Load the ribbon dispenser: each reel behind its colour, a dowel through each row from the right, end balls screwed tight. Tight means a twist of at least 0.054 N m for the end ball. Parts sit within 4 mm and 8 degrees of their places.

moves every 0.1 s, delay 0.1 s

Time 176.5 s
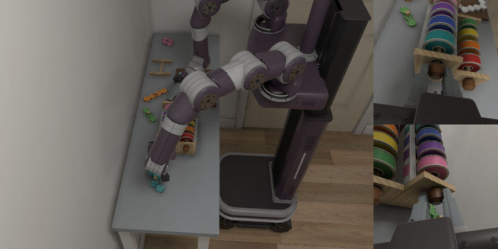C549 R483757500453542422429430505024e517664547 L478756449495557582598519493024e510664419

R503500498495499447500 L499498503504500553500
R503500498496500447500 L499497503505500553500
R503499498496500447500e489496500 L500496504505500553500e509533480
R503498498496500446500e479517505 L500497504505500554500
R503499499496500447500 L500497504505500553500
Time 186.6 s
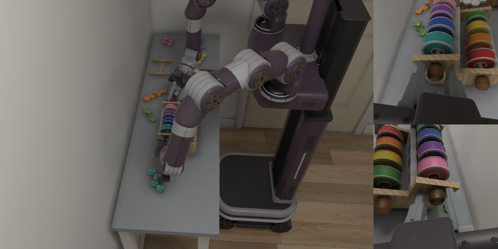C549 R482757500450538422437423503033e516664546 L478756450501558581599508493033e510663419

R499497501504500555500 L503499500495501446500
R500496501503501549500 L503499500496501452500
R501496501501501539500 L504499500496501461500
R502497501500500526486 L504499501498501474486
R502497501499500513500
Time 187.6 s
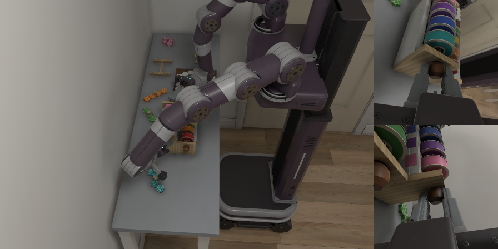C549 R482756500436509424485401500024e520684545 L478756450531553579590457493024e505680426

R502501499496499456500 L499499502504500543500
R502501499496500449500 L499499503504500550500
R503501498496500446500 L499498503504500552500
R503500498495499446500 L499498503504500552500
R504500498495499446500 L499498503504500553500
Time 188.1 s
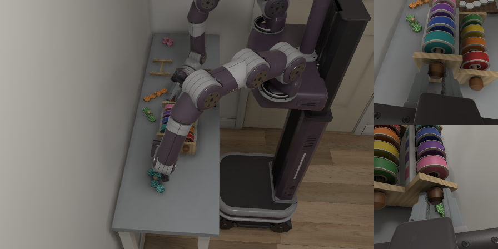C549 R483757500462549421417445506024e515661548 L477756450485554583593537492024e512663417

R503499498496500447500 L499497504504499553500
R503499497496500447500 L500497504505499554500e512533482
R503499497496500447500 L500497504505500554500
R503499498496499446500 L500497504505500553500
R503498499496499451500 L500497504505500549500
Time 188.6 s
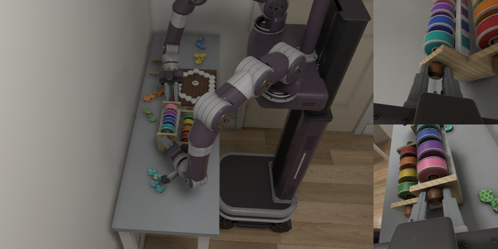C549 R484757500521553418411545506024e506664550 L477755449448509585514599498024e518680409

R503498500497500461500 L501497504504500539500
R503498500498501474500 L502497504503500526500
R503499500 L502498503502500513500
R502499499499500497500 L502498503
R502499499499500499500
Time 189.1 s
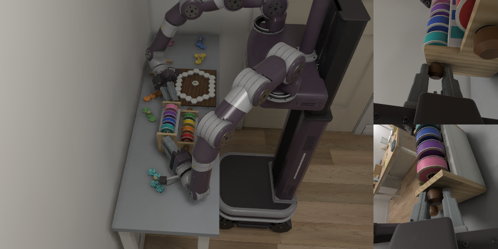C549 R484757501535543417429570506024e503676551 L477755450448490585483598501024e520694410

hold
hold
R502499499500500500514 L501498503500501500515
R502499499500500500509 L501498503500501500509
R501499500
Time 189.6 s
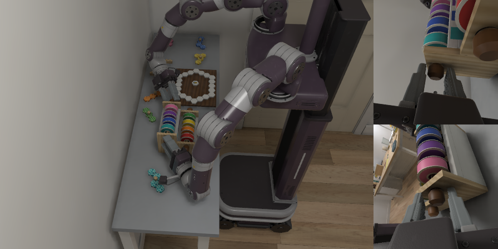C549 R484757500535543417429570506032e503676551 L477754450448491585483599500034e520694411

hold
R500499501500500506500 L501499500500501494500
R500500501501500518500 L501499500499500483500
R500500501502500532500 L501500501498500469500
R499499501503500544500 L501501501496501457500
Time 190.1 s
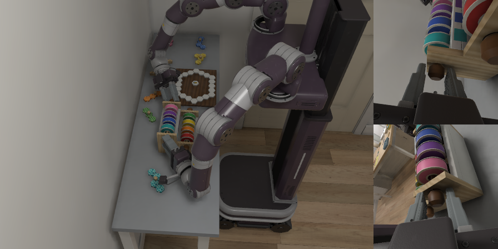C549 R484757500524551417414551506033e504668551 L477755450448504585507600500033e519686409

R498499501504501550500 L502501501496501450500
R498499502505500552500 L502501500495501448500
R499500502505500553500 L503501500495501446500
R499500502505500554500 L502500499495501446500
R498499503505500554500 L502500500495501447500
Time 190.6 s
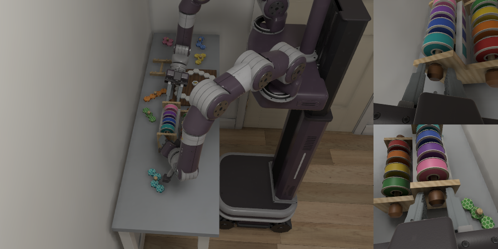C549 R483757500467552421412452505033e513658548 L478756450480552583589544494033e513664415

R498498502504500554500 L502500500494502447500
R498497502504501554500 L503500500495502447500
R499497502504501554500 L503500500495501447500
R500497501503500549500 L503500500495501451500
R502497501502500540500 L503499501496501461500
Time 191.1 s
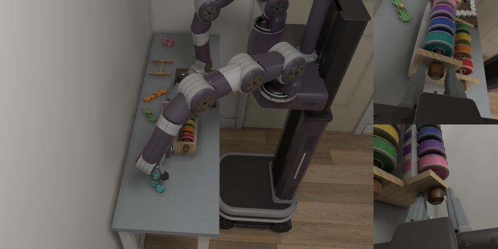C549 R482757500438515423477403499033e519679545 L478756450528554579592462493033e505676425

R502497501500500526486 L504499501498501475486
R502497501499500513500 L504499502499500488500
hold
hold
R501499500499500495500 L501499501501501507500
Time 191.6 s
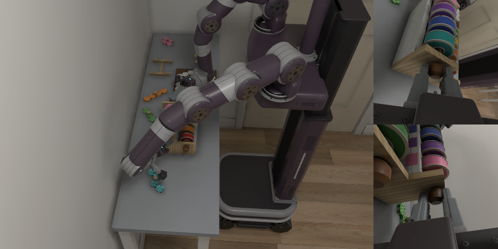C549 R482756500436500423501400499024e520688545 L479756450540548578581442494024e505686427

R501499500498500487500 L501500501502501518500
R501500500498500478500 L500500502503500531500
R501500500497500470500 L500500502504500543500
R501500500497500465500 L499499502504500550500
R501500500497500462500 L499498502504500553500
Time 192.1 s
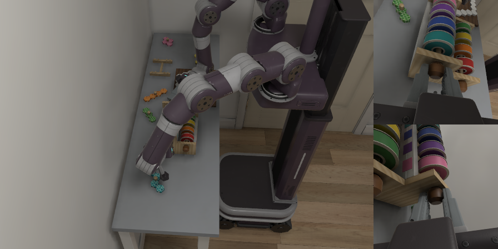C549 R482757500441524423460408502024e518674546 L478756450507558581600500492024e508666421

R501500500497500462500 L499498503504500553500
R502500499497500462500 L499498503504500553500
R502500499497500462500 L499497503504500553500
R502499499497500462500e494487502 L499497503504500553500e510532480
R502499498496500462500e486487503 L500497503505500554500e502523488
